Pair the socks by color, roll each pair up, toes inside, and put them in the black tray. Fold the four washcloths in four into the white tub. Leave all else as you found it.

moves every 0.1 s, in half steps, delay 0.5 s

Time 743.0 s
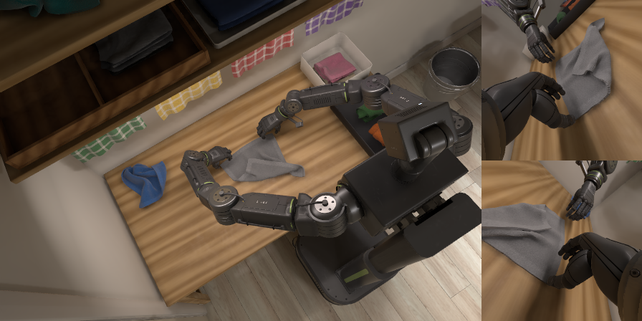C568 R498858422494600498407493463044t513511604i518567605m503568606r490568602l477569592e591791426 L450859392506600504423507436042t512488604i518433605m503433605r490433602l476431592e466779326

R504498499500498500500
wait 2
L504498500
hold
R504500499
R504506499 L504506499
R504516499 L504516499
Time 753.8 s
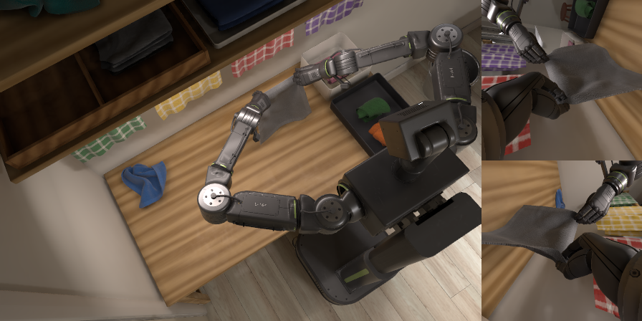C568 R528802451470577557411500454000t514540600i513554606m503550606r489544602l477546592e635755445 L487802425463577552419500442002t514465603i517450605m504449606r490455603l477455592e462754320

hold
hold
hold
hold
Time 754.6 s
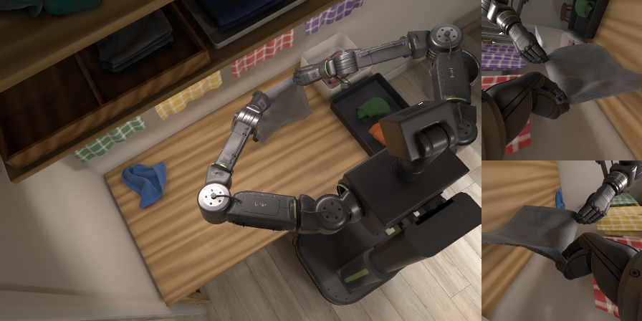C568 R528802451470577557411500454000t514540600i513554606m503550606r489544602l477546592e635755445 L487802425463577552419500442002t514465603i517450605m504449606r490455603l477455592e462754320

hold
hold
R502510496 L502510496
R505522495 L505522495
R507532489502500500500 L507532489502500502500
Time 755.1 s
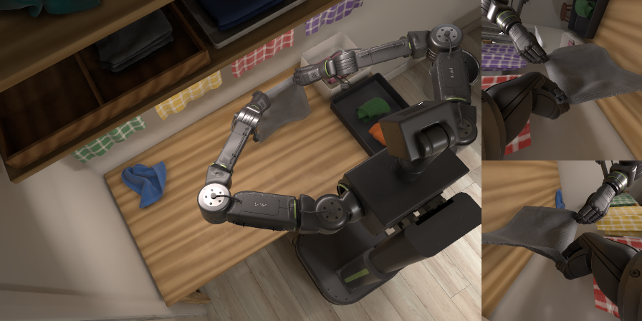C568 R528802451470577557411500454000t514540600i513554606m503550606r489544602l477546592e635755445 L487802425463577552419500442002t514465603i517450605m504449606r490455603l477455592e462754320

R513534479 L513534479
R520532466504500502500 L520532466504500502500
R528528455504500502500 L528528455504500502500
R530526451506500503500 L530528449504500502500
R530528451 L530528451504500502500
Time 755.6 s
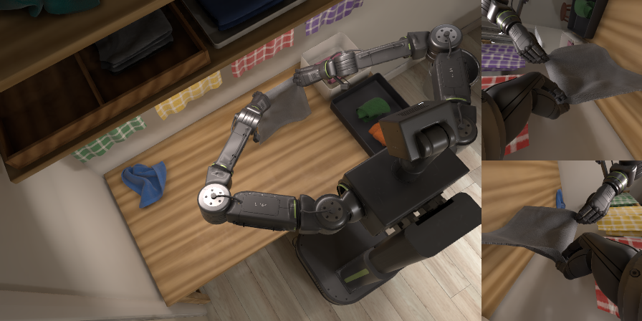C568 R529803450470577557411500454000t514540600i513554606m503550606r489544602l477546592e635756445 L487803425463577552419500442002t514465603i517450605m504449606r490455603l477455592e462754320

R528532455504500502500 L528530455504500502500
R526534457 L525532459
R525534461 L525534461502500502500
R525536459502500500500 L525536461
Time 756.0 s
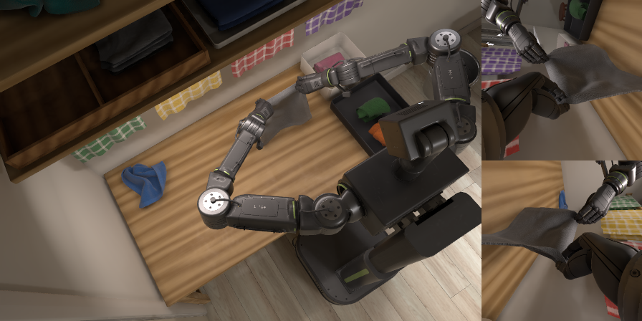C568 R531809447470576558411500454000t514540600i513554606m503550606r489544602l477546592e637761444 L489809421462576553419500442002t514465603i517450605m504449606r490455603l477455592e462758316

R525536459 L525538459502500500500
R525538461502500502500e511530491 L525538459502500500500
R525538461502500502500 L523538459
R523538461 L523538461502500502500
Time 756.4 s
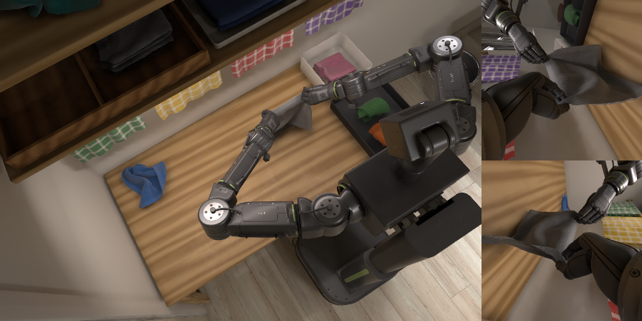C568 R536814438468573560411500454000t514540600i513554606m503550606r489544602l477546592e641768443 L495814412461574555419500442002t514465603i517450605m504449606r490455603l477455592e462763311

R523538461 L523536461
R525536461 L523536461500500500500
R525536461 L525536461
R525536461498500498500 L525538461498500498500
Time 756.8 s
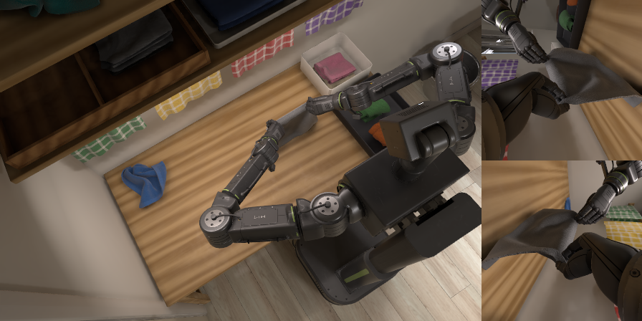C568 R540821431468573561411500454000t514540600i513554606m503550606r489544602l477546592e643774441 L499821406460573556419500442002t514465603i517450605m504449606r490455603l477455592e463768306

R523538461 L525538461
R523538461 L523538461498500500500
R523538461498500500500 L523538461496500500500
R525536463 L523536463
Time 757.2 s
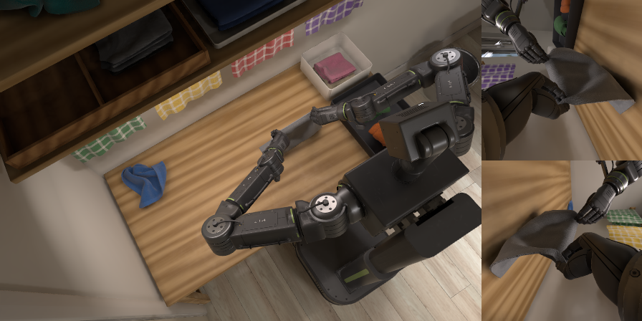C568 R544828425468572561412500453000t514540600i513554606m503550606r489544602l477546592e645779439 L503828399460572556419500442002t514465603i517450605m504449606r490455603l477455592e464772302

R523534465498500500500 L523534465
R520532468 L520532468498500498500
R517526474498500500500 L517526474
R513520479 L513520479e502506496
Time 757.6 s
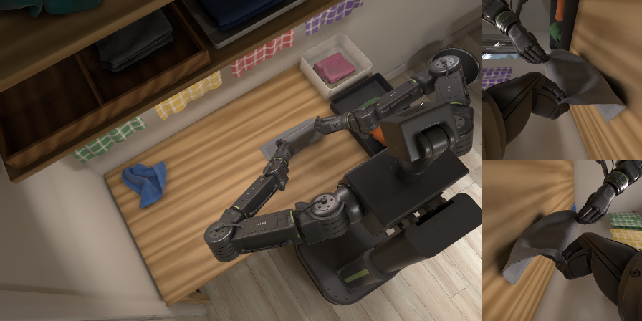C568 R548834418468573561412500453000t514540600i513554606m503550606r489544602l477546592e647785437 L507834393460573556419500442002t514465603i517450605m504449606r490455603l477455592e465776298

L508510487
R505504495
hold
R502500498
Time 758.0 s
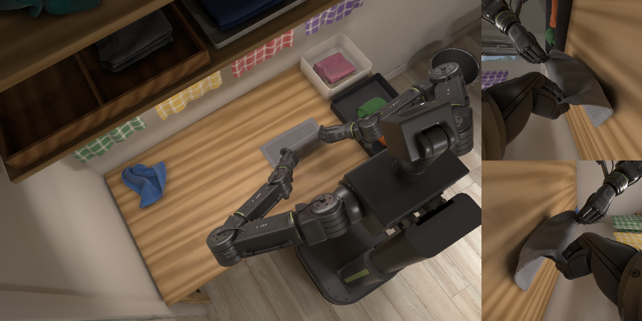C568 R552841412468574560412500453000t514540600i513554606m503550606r489544602l477546592e649790434 L511841386461574555419500442002t514465603i517450605m504449606r490455603l477455592e467779295

hold
hold
hold
hold
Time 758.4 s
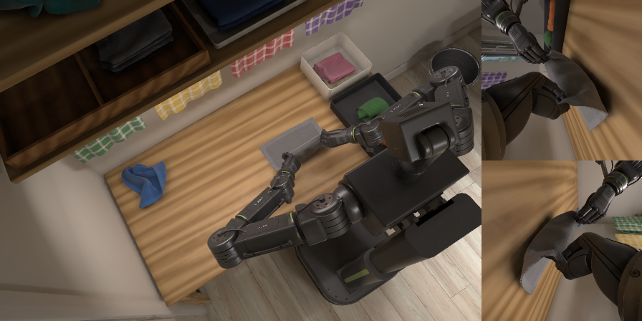C568 R554843410469574559412500453000t514540600i513554606m503550606r489544602l477546592e650792432 L512843384461574554419500442002t514465603i517450605m504449606r490455603l477455592e467779295

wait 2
R497504506494500497500 L497504506496502498500
R495508511490500497500 L492508513493502493500
R489514521482500496500e488478515 L487514525487504488500
R484518528478500495500 L480518532484504484500
R481520536474500495500 L477520537482506482500
R479522540475500493500 L475520541480504479500
R478522544474500495500 L474522543480504479500
R476524545472500495500 L474524547482502480500
